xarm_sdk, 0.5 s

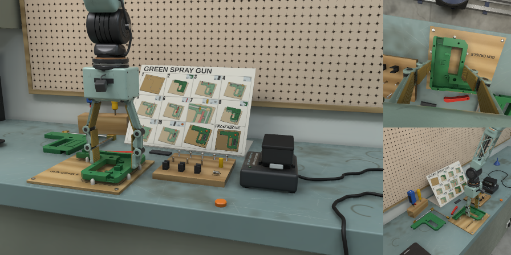R 739 32 45, 0 0 -100, 0 100 0, 107. Camera -65 -395 349, 94 25 -24, 26 -97 1
arm.set_servo_cartesian([739.1, 31.9, 45.3, 179.9, -0.1, -180.0])
arm.set_gripper_position(517)

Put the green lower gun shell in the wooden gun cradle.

arm.set_servo_cartesian([739.1, 31.6, 39.3, 180.0, 0.0, -180.0])
arm.set_gripper_position(470)
